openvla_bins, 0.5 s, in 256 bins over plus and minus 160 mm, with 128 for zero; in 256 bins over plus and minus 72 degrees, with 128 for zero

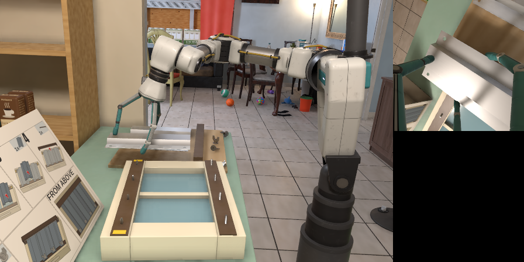R -191 26 1044, -37 88 29, 93 35 12, 129, tips 0 -66 200, 65 33 200, -65 33 200. Base. Camera 483, 4 -95 -32

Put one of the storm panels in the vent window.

176 160 67 128 125 125 166 128 128 128 128 128 128 128 128 128 128 128 128
